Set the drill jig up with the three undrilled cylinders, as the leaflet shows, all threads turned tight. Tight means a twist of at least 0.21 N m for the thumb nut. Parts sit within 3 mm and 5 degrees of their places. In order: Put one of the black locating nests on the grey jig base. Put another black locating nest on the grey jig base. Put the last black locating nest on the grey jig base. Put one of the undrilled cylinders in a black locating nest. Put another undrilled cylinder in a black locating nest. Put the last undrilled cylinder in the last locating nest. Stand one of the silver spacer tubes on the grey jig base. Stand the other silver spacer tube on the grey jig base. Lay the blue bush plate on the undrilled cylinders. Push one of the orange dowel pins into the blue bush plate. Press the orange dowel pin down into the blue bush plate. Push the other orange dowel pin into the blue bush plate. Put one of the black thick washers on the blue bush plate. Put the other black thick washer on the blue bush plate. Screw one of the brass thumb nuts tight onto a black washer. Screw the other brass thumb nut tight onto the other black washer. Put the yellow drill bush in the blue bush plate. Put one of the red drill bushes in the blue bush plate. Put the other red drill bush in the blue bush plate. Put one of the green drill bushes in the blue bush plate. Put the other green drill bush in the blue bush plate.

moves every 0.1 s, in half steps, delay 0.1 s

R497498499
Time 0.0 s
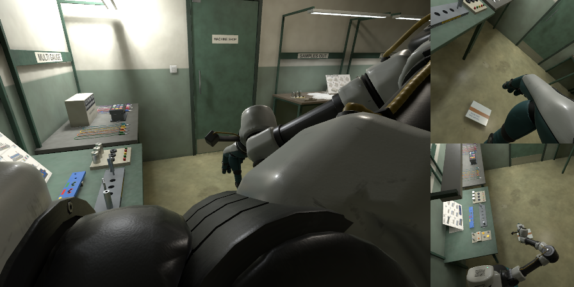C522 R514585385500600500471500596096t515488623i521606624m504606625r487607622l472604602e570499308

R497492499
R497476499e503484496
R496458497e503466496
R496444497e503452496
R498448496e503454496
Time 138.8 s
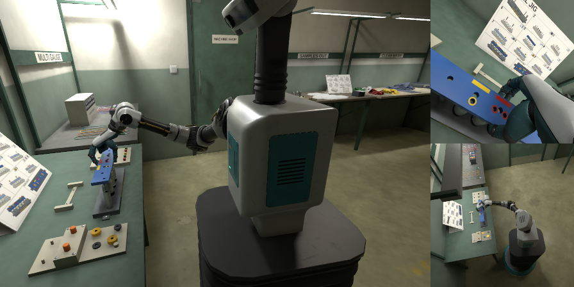C522 R387603450500600500405500470050t515514624i524578625m506578625r490543556l478542551e483585467

hold
hold
R502498499
R500502500
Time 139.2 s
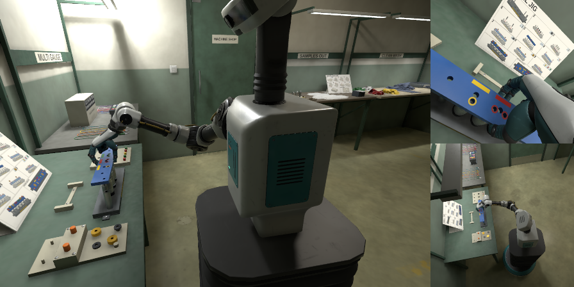C522 R387603450500600500405500470050t515514624i524578625m506578625r490543556l478542551e483585467

R500504500
R500502500
R502502499
R501502497
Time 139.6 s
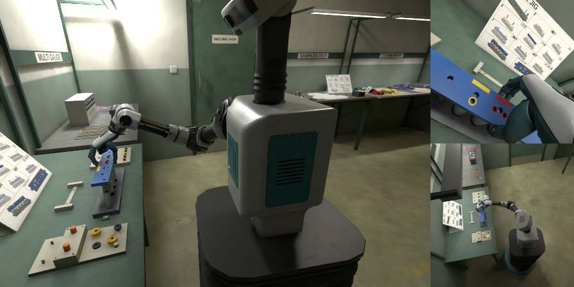C522 R386605451500600500405500470050t515514624i524578625m506578625r490543556l478542551e483586467

R503502496
R504504498
R504504498
R502504499
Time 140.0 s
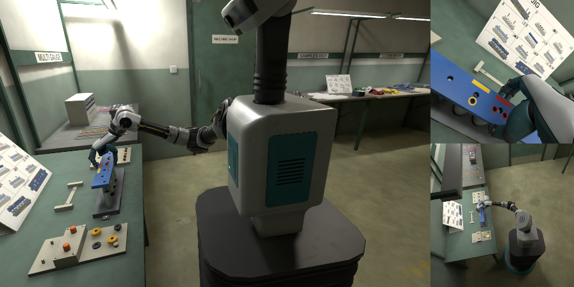C522 R386607451500600500405500470050t515514624i524578625m506578625r490543556l478542551e484587466

R501504497
R503504496
R504504498
R504504498
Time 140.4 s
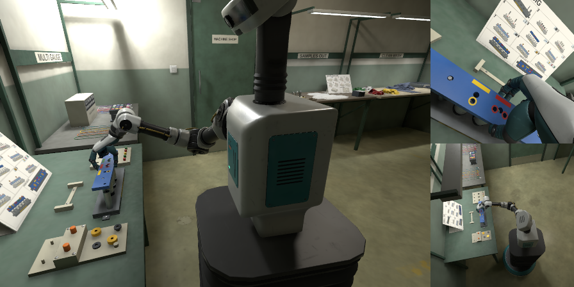C522 R386609451500600500405500470050t515514624i524578625m506578625r490543556l478542551e484588466

R502504499
R503504496
R504508498
R502512499
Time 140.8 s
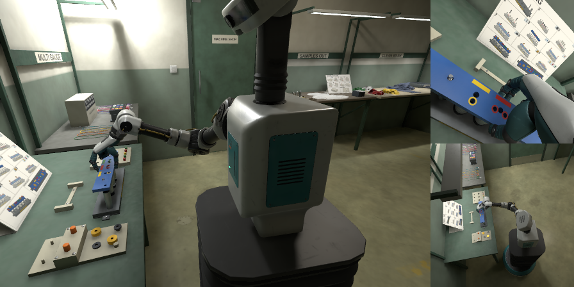C522 R386610451499600500405499470050t515514624i524578625m506578625r490543556l478542551e485588465

R502508499
R504502498
R504500498
hold
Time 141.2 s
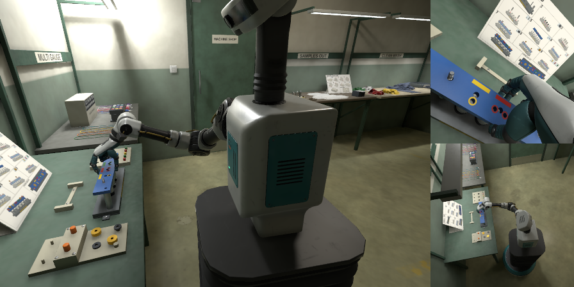C522 R386613451500600500405499470050t515514624i524578625m506578625r490543556l478542551e485589465

hold
R502496499t502532492i498483497m500484496
R502498499t500513499i499493499m500494499
Rt500499500i500501500m500501500
Rt500497500i500503500m500503500
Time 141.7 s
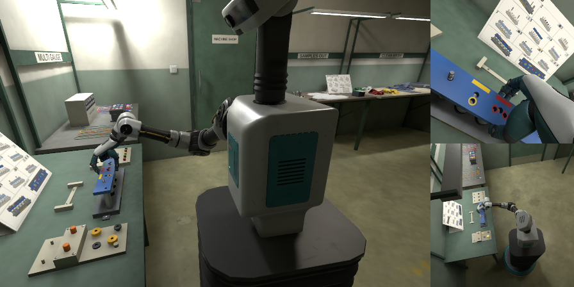C522 R386613451500600500405499470050t515513625i524578625m507579625r490543556l478542551e485589465

Rt500496500i500505500m500505500
R503496496t500491499i500509500m500510500r500499502l500499501
R503486496t500495500i500506500m500506500r500498506l501498505
R504476498t500499500i500502500m500501500r500499504l500498504
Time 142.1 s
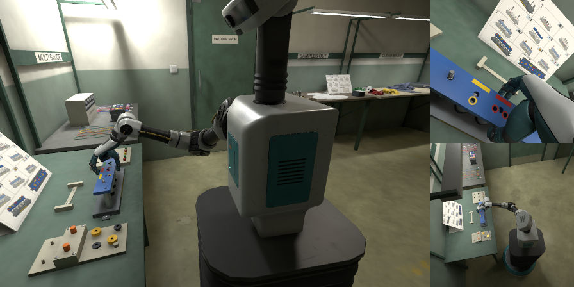C522 R386614451500600500405500470063t515507624i524585626m507585625r490543556l478542551e485590465

R502466499i500499500r500497504l501499506
R501466497t500502500r500498504
R500476496l501500504
R501488497t500501500l500500502
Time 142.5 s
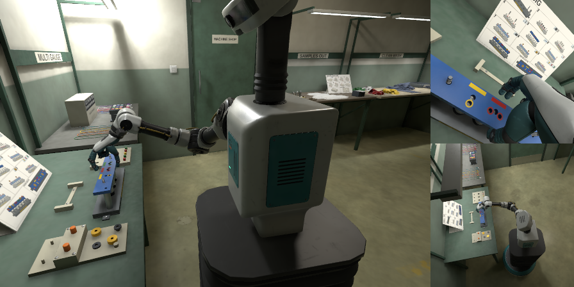C522 R386608451500600500405499470065t515506624i524587626m507586625r490539563l479539558e484587466

Rr500501501
Rr500501501
Rr500501501
Rr500500501
hold
R501498497
hold
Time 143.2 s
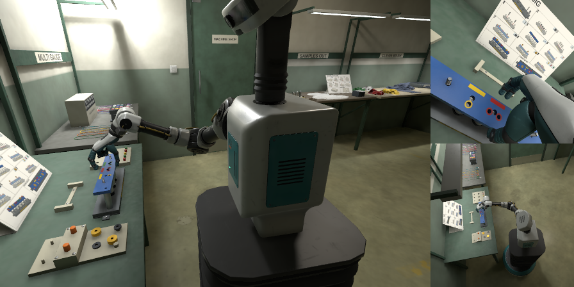C522 R386608451500600500405500470065t515507624i524587626m507586625r490540566l479539560e484587466

hold
R501496497
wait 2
R502492499
R502480499e500486500
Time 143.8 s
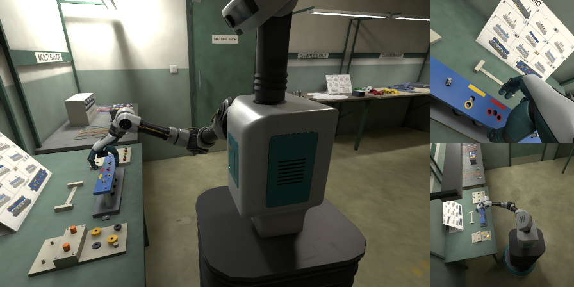C522 R386608451500600500405500470065t515507624i524587626m507586625r490540566l479539560e484587466

R501464497e500470496
R501446497e499456494
R503438496e497450495
R504442498e498452496
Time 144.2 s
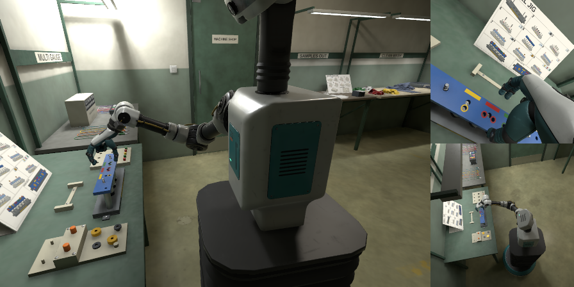C522 R386600451499600499405499470065t515507624i524587626m507586625r490540566l479539560e483583465

R502450499e500456496
R502456499e501456497
R501454497e501456497
R503454496e501456497
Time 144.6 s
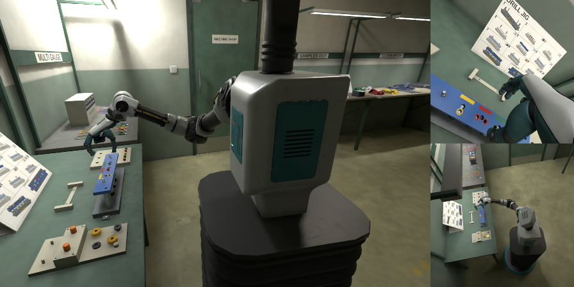C522 R386591451500600500405499470065t515507624i524587626m507586625r490540566l479539560e483574464

R501456497e501456497
R502454499e501454497
R502458499e502456499
R501468497e504462498
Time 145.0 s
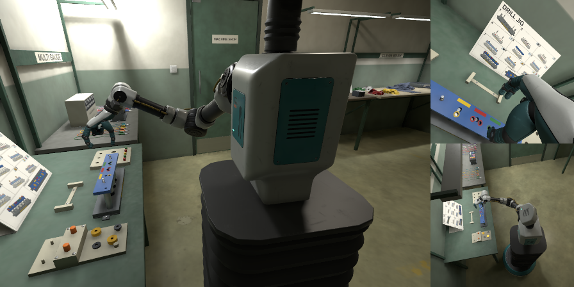C522 R386583451500600500405500470065t515507624i524587626m507586625r490540566l479539560e483566463

R503484496
hold
hold
hold
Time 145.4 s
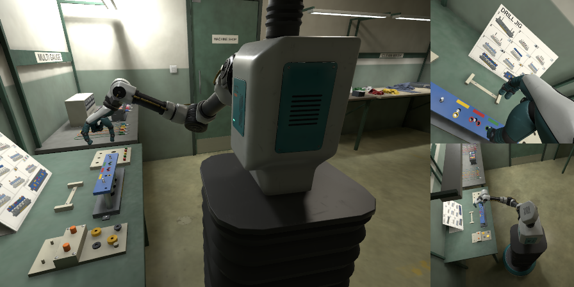C522 R386580451500600500405500470065t515507624i524587626m507586625r490540566l479539560e483560462

hold
R501494497
Ri500501500m500499500
Rt500496501i498505501m499489498
Rt500489500i495512500m498467479
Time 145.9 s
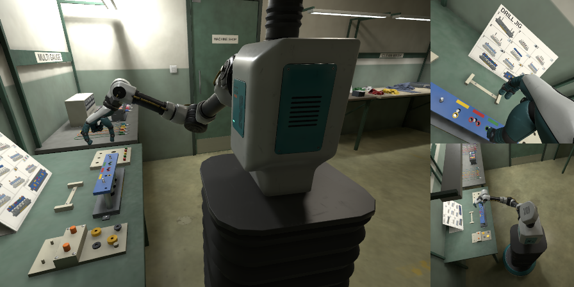C522 R386579451500600500405500470065t515507624i524587626m507586625r490540566l479539560e483561462

Rt500484499i493515498m499462461
Rt500486498i494512497m501474459
hold
hold
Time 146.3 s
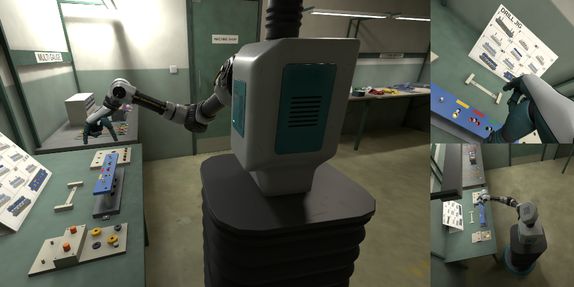C522 R386579451500600500405500470069t515491624i517603624m505546587r490540566l479539560e483561462

Ri499501500m501500494
hold
hold
R502504481500498500500t500504501i500492502
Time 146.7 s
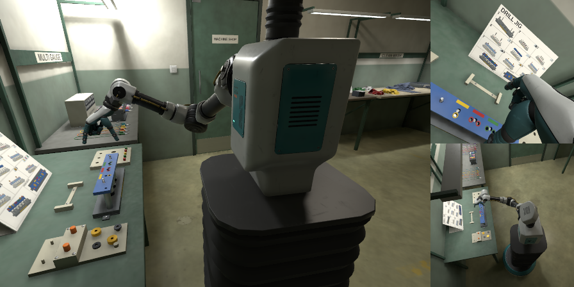C522 R386579451500600500405500470072t515488623i515606623m506544575r490540566l479539560e483561462

R503514461500494500500t500511501i500482502
R504524436500490500500t500515501i500484501
R505532420502488499500t500513500i500489500
R507538405500486500500t500512500i500489500
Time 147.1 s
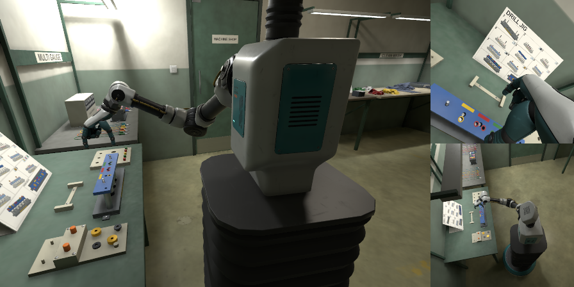C522 R386582445500600500406500466053t515499624i515590626m507544574r490540566l479539560e482565458

R508542398500484500500t500513500i500488500
R508544398500484500500t500513500i500489500
R507544396500484500500t500511500i500489500
R505544397500484500500t500509500i500495500
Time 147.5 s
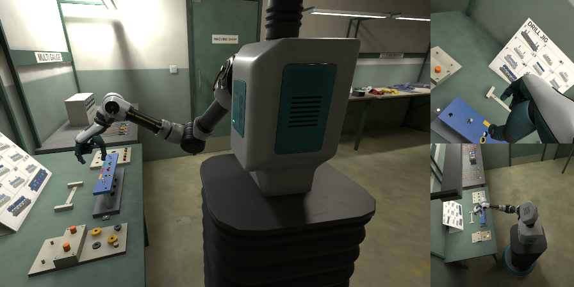C522 R387591426500600500410500457030t515515625i515576626m507544574r490540566l479539560e480577442

R507544396501484502500t500501500
R507544396501484502500t500507499i501489498m500500499r500500499l500500499
R508542398502484499500t500503500i500497500m499500500r500501500l501500500
R507544396502484499500t501512497i501489497m500500499r500500499l500500499
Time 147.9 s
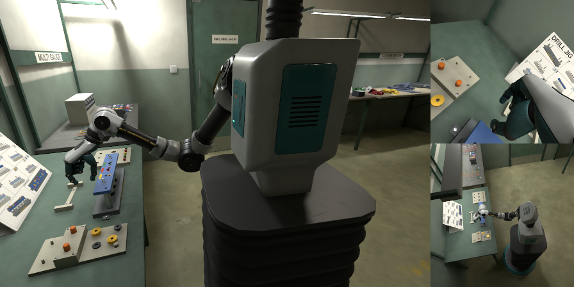C522 R388599408499600500414499449021t515521624i515570626m507544574r490540566l479539560e480585422

R508544398500484500500t500501500i499504500m500500501r500500501l500500501
R506544408500486500500
R505542420500486500500i499506502
R505540446t500498501
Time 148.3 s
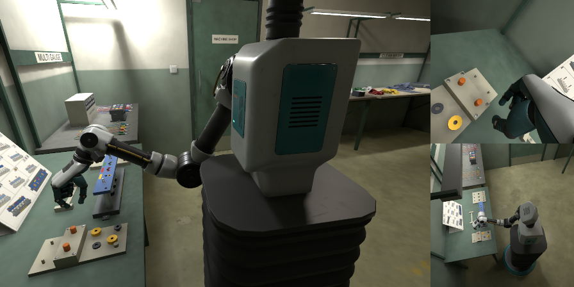C522 R389610386500600500421500439012t515528624i515566624m506544574r490540566l479539560e481588403

R504536476499494503500
R504524494t500499500
R502508499500500500500
hold
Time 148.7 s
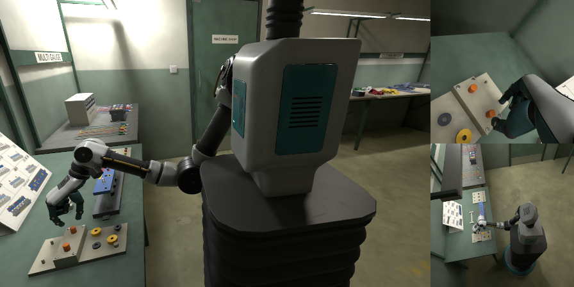C522 R390617379499600500424500435015t515526625i515568626m506544574r490540566l479539560e483588397

hold
hold
R502508499
R502520499
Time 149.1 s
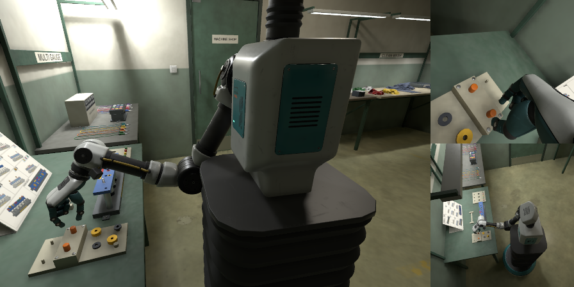C522 R390618379500600500424500435016t515525624i515568626m506544574r490540566l479539560e483588397

R502528499
R502526499
R502520499
R504516498
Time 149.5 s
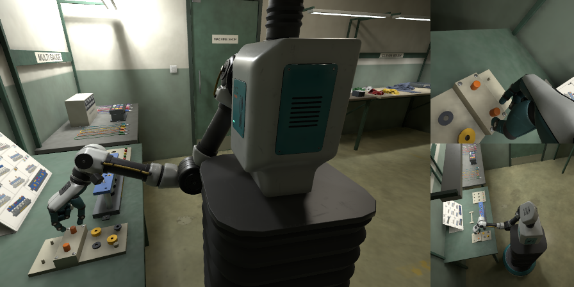C522 R390623379500600500424500435016t515525624i515568626m506544574r490540566l479539560e484589397

hold
R501500497
hold
hold
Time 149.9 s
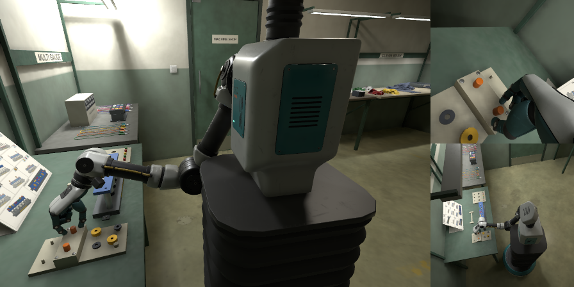C522 R390625379500600500424500435016t515525624i515568626m506544574r490540566l479539560e484589397

hold
Rt500505500i500493500
hold
Ri501493499
Rt500504500i501493499
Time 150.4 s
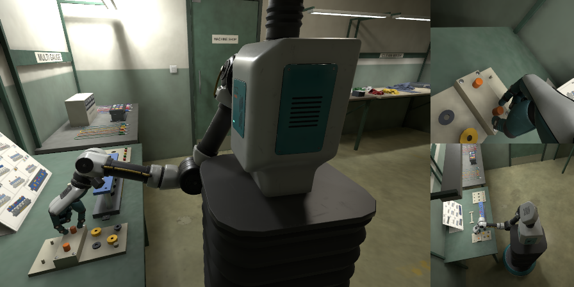C522 R389625379500600500424500435010t515529624i515563626m506544574r490540566l479539560e484589397

Ri501494500
Rt500501500i500498500
Rt500504499i500497499m500500499r500500499l500500499
Rt501508497i501494497m500500497r500500497l500500497
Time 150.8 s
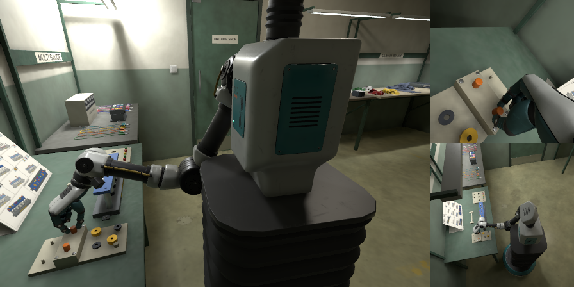C522 R389625379500600500424500435006t515530625i516559626m506544574r490540566l479539560e484589397

Ri501493497l501500497
Rt500509498i501491498m500500497r500500497l501501497
R504484498i501492498m500500497r500500497l501501498
R504464498m500500497r500500497l500500498
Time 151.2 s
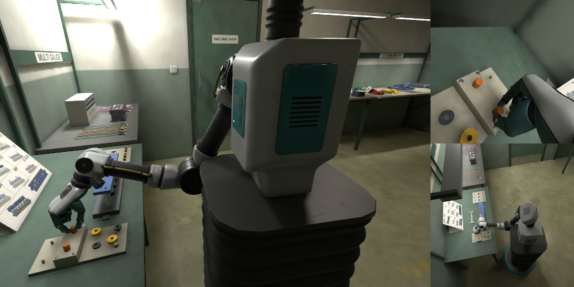C522 R389625379500600500424500435004t515532624i516558625m506544571r490540563l479540557e484589397

R501436502m500500497r500500497l500500498
R499412507500504500500
R496412533500510500500m500500497r500501497l500501498
R490434571500518500500
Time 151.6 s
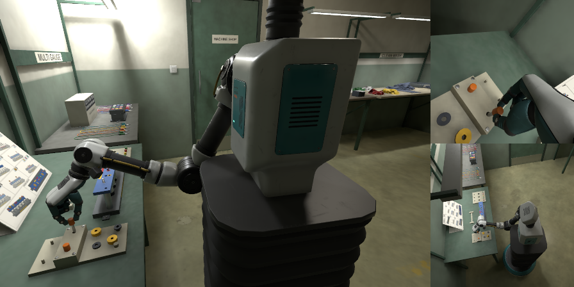C522 R389615380500600500423500436004t515532624i516558626m507544568r490540559l479540554e482588398

R486458603500524500500t501509498m500500497l500501498
R482468618500526500500m500500497r499501499l500501498
R483474620500526500500
R483478615501526502500
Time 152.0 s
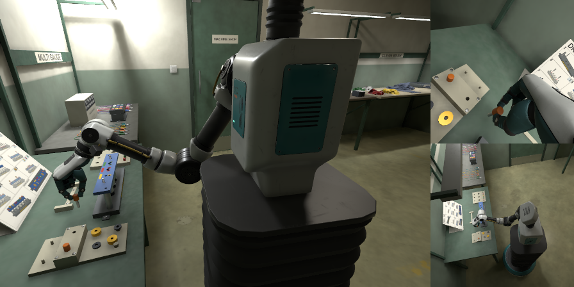C522 R386605397500600500415500448004t515532624i516558626m507544564r490541557l478542552e479586412

R483478615501526502500i501491497m500501499r500501499
R483476615501526502500
R483476615501526502500
R483478615501526502500
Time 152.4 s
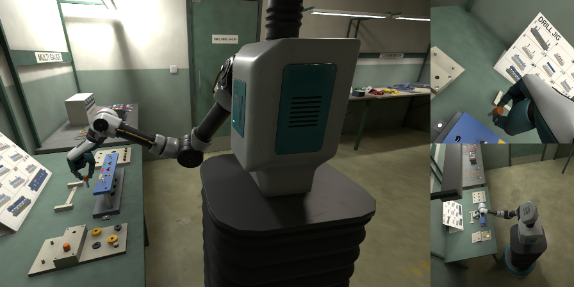C522 R383601421499600500407499463005t515532624i516558626m507545563r490542556l478542551e479581431

R482478618500526500500
R483476615500526500500
R482476618501526502500
R484476617501526502500
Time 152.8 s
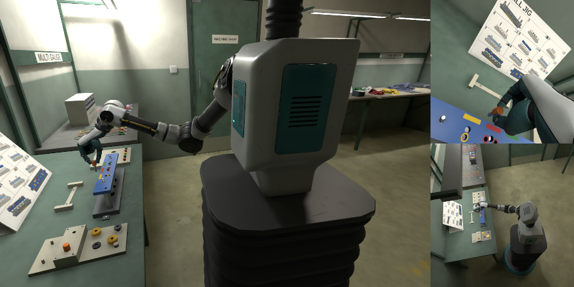C522 R379598444499600500402499480005t515532624i516558626m507545563r490542556l478542551e478573446

R484476617501526502500
R483476615501526502500
R483480611501524502500
R484482608501524502500
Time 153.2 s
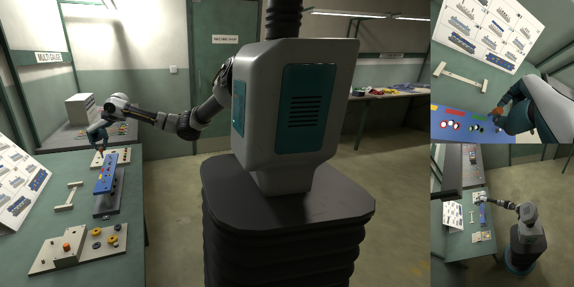C522 R375594465499600500400499496005t515532624i516558626m507545563r490542556l478542551e476565454

R488496584501520502500
R493514550502512499500
R498524519502506499500
hold
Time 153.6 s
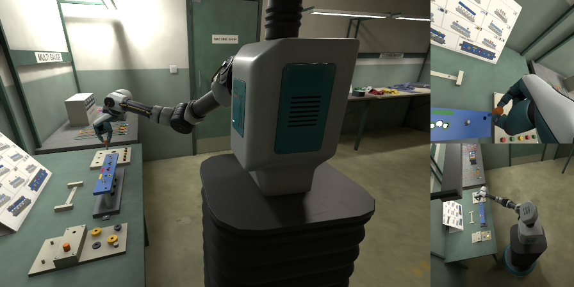C522 R372594485498600500401498511005t515532624i516558626m507545563r490542556l478542551e471558455

hold
hold
hold
R504496498
